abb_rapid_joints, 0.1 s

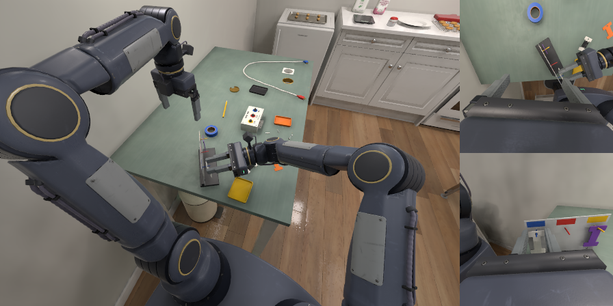R joints -25 68 15 78 56 64 54, 331 275 97, -60 78 -19, 79 61 0, 34. L joints 7 2 -6 83 -19 90 -14, 377 394 254, 0 0 -100, 0 -100 0, 110. Torso joints 491. Camera 40 39 620, 55 30 -78, 48 -88 0
T_ROB_R: MoveAbsJ [-25.0,68.1,15.2,78.5,55.9,64.1,54.4], vmax, fine, tool0;
T_ROB_R: g_MoveTo 33.9;
T_ROB_L: MoveAbsJ [7.4,2.1,-5.6,83.4,-19.3,89.9,-13.7], vmax, fine, tool0;
T_ROB_L: g_MoveTo 110.0;
Set_torso [491.4];

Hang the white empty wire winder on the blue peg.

T_ROB_R: MoveAbsJ [-25.3,68.2,15.4,78.5,56.1,63.7,54.3], vmax, fine, tool0;
T_ROB_R: g_MoveTo 25.0;
